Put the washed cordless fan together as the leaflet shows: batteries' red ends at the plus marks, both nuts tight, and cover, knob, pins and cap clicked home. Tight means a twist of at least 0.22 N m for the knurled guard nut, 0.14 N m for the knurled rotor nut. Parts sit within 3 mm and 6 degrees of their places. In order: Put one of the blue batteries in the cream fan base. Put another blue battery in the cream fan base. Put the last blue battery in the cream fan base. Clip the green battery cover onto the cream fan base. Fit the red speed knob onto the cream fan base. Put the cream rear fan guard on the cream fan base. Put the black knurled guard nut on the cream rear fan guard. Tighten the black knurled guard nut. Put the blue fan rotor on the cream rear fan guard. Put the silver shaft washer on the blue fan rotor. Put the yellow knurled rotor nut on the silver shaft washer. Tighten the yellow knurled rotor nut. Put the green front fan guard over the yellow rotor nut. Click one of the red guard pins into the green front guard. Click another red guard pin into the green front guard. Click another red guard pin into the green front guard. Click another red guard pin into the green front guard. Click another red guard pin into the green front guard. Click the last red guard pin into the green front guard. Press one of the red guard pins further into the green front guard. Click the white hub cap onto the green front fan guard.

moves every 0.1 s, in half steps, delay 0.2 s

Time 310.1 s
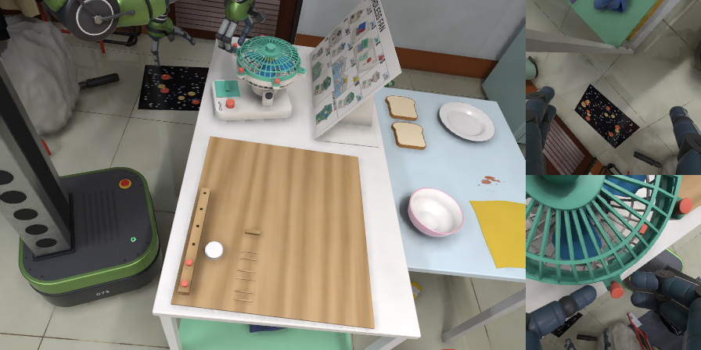C552 R505650482495599486445486417037t500473629i512527630m488526630e435591416 L450703546532592522424538448126t500575645i512426647m488426647e385596504

R498494499
R498486499
R499472497
R501468503503500499500
R503472510507500498500
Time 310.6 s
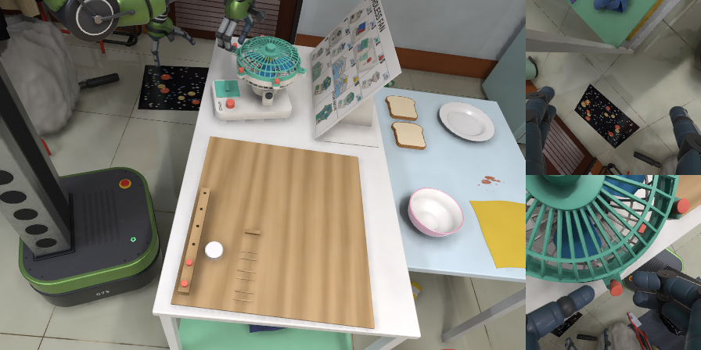C552 R505648482495599486445486417038t500472629i512527630m488527630e435591416 L450703546532592522424538448126t500575645i512426647m488426647e385596504

R505484521512500496500
R509492529519500494500
R508500530519500494500
R507504524517502495500
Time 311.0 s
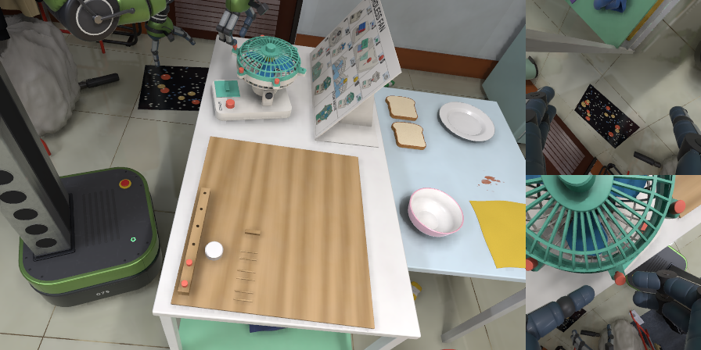C552 R506645485497600492445492417038t500472629i512527630m488527630e435591415 L450703546532592522424539448126t500575645i512426647m488426647e385596504

R504508514511502498500
R500512506
R498516499
R497518497
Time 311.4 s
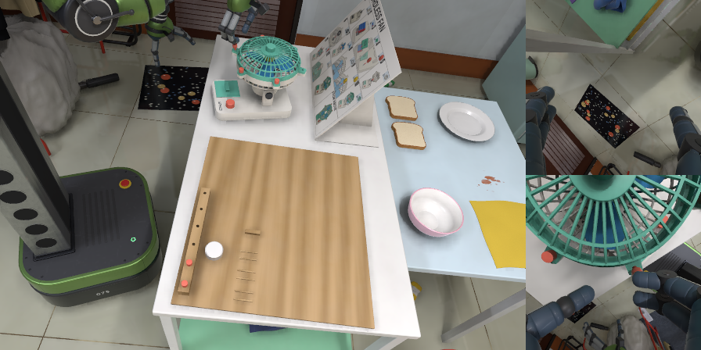C552 R507646489499600500445499417038t500472629i512527630m488527630e435592415 L450703546532592522424539448126t500575645i512426647m488426647e385596504

R496518494
R496520494i500502502
R496522494
Ri500505505
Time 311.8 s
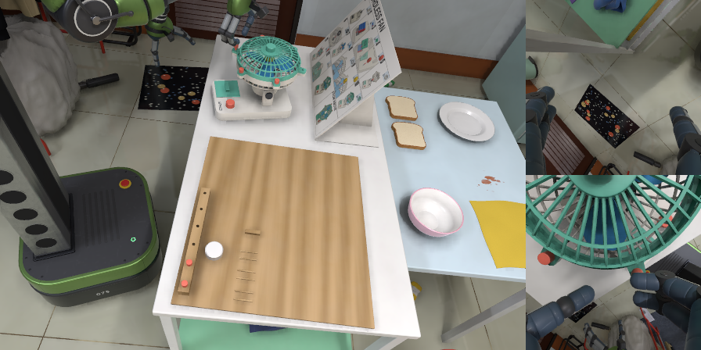C552 R507648489500600500444500417036t500472629i512524627m488527630e434592415 L450703546532592522424539448126t500575645i512426647m488426647e385596504

R495520496i500506506
Ri500507507
Ri500508508
Ri500509509
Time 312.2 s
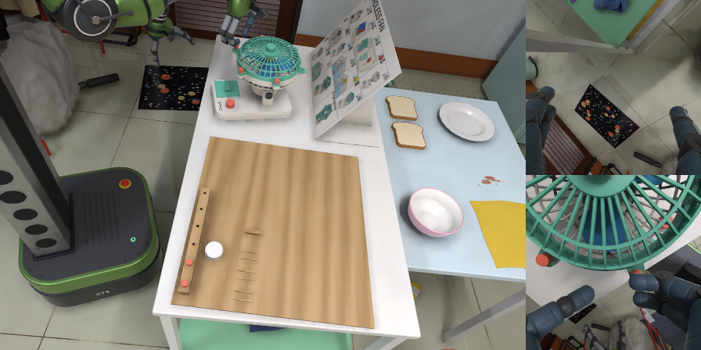C552 R507648489500600499444499417036t500472629i512523626m488527630e435591415 L450703546532592522424539448126t500575645i512426647m488426647e385596504

Ri500510510
Ri500510510
Ri500511510
R491520490i500511510
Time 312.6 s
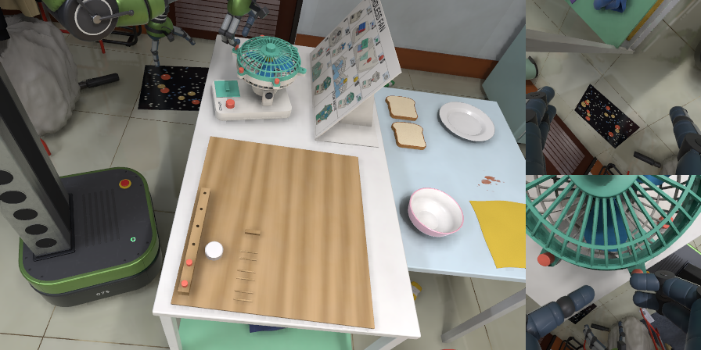C552 R507648489500600499444499417036t500472629i512524627m488527630e435591416 L450703546532592522424539448126t500575645i512426647m488426647e385596504

R488522487i500512510
R488526487i500513510
R489528490
Ri500514508
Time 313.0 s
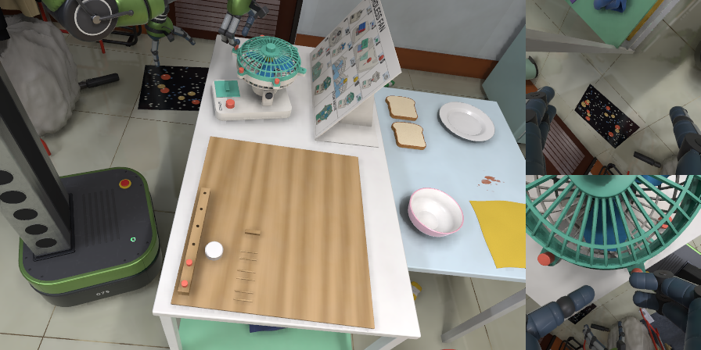C552 R507648489500600499445499417037t500472629i512525631m488527630e434592415 L450703546532592522424539448126t500575645i512426647m488426647e385596504

hold
Ri500514508
hold
Ri500515507
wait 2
R493506491t500505500i500498503m500495500
R491490490i500496501
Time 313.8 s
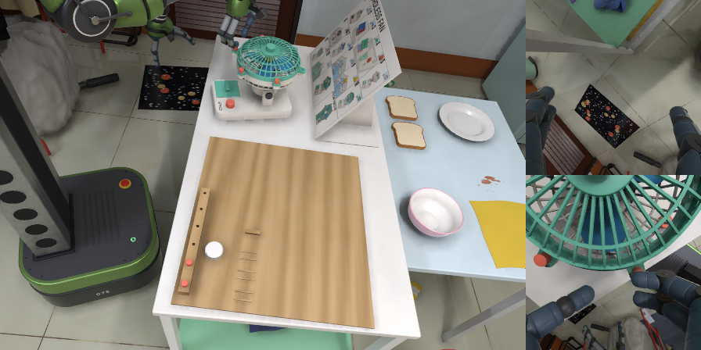C552 R507649489500600499445499417037t500472629i512526630m488527630e434592415 L450703546532592522424539448126t500575645i512426647m488426647e385596504

R493470485i500495500m500495500
R495450479t500500501i500500501m500500501
R492440455500504500500t500504498i500496498m500497499
R491440429500506500500t500509496i500493497m500494498
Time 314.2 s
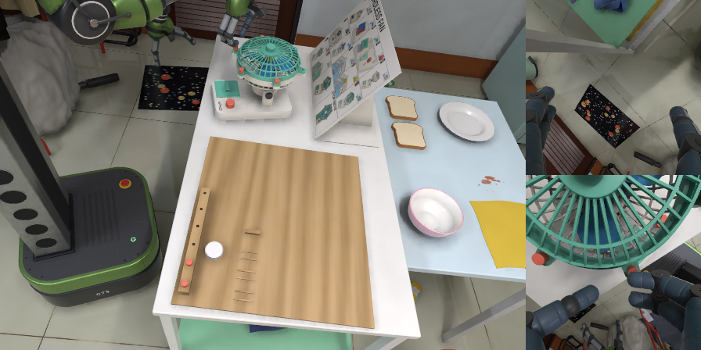C552 R506645487499600500445499417028t500477629i512522631m488522631e433593413 L450703546532592522424538448126t500575645i512426647m488426647e385597504

R489446403500510500500t500502499i500499499m500499499
R488452383500512500500t500504499i500497499m500496499
R487458373497512501500t500497503i500502502m500501502
R487462368497514501500m500500501
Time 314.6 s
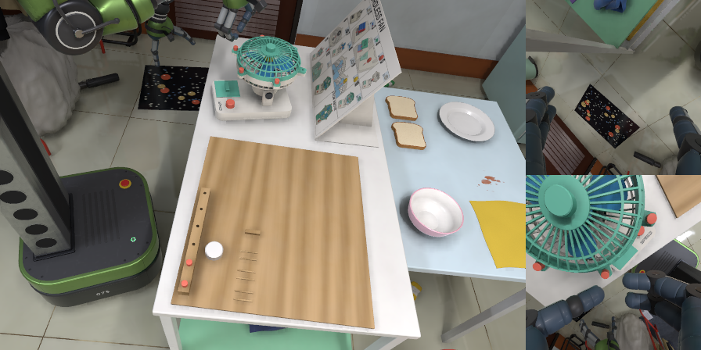C552 R504635473500600500440500420020t500482627i512518629m488519629e427595406 L450703546532592522424539448126t500575645i512426647m488426647e385596504

R487466368497514501500m500501501
R487468366497516501500
R486470366497516501500
R486472366497518501500
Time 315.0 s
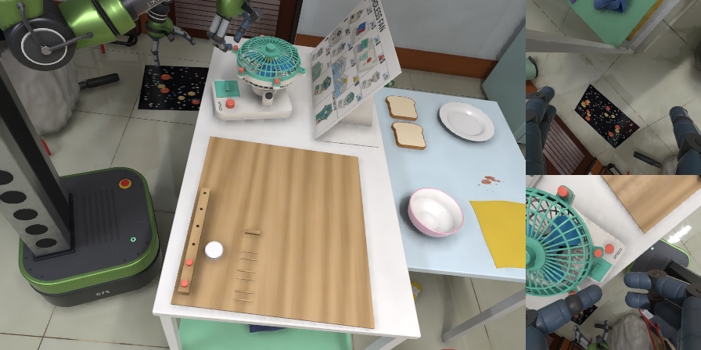C552 R502629450499600500434499425022t500480630i512519631m488519630e418597397 L450703546532592522424539448126t500575645i512426647m488426647e385596504

R486476366497518501500
R487478366497518503500
R486480364497518503500
R486480364497518503500
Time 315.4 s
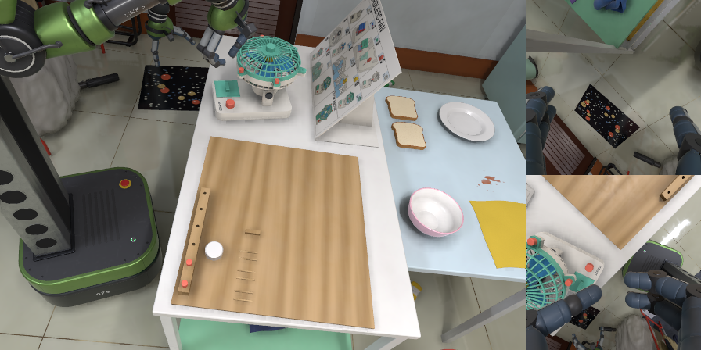C552 R500625428498600500427499432022t500480630i512519631m488519630e409597393 L450703546532592522424539448126t500575645i512426647m488426647e385596504

R486482364497520501500
R486484364497520501500
R486486364497520501500
R487488362497518501500
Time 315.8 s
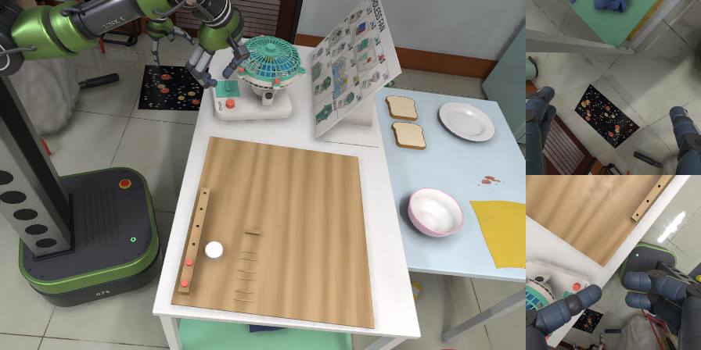C552 R497622405497600499419497441022t500480630i512519631m488519630e404597394 L450703546532592522424539448126t500575645i512426647m488426647e385596504

R487490362497518501500
R487492362497518503500
R487494362497516503500
R487498362497516503500
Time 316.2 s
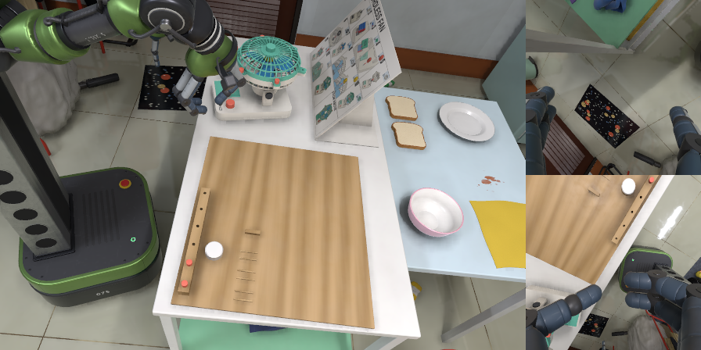C552 R495620381497600499413497450022t500480630i512519631m488519630e405597395 L450703546532592522424539448126t500575645i512426647m488426647e385596504

R487502362497516501500
R489506363497514501500
R487510366497512501500
R489514373497512501500
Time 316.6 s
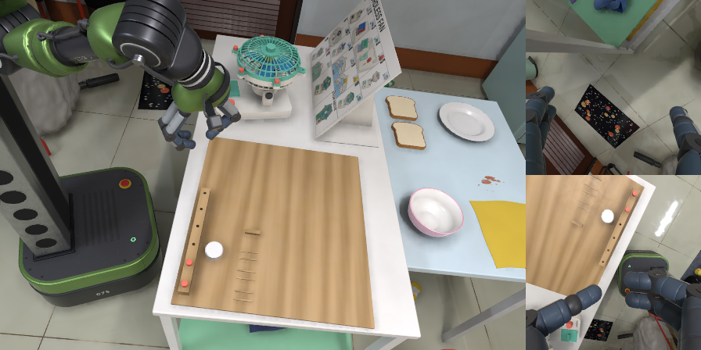C552 R493620358495600499409496458022t500480630i512519631m488519630e412597393 L450703546532592522424539448126t500575645i512426647m488426647e385596504

R489520392497510501500
R490524414497508501500
R492526438
R494524458
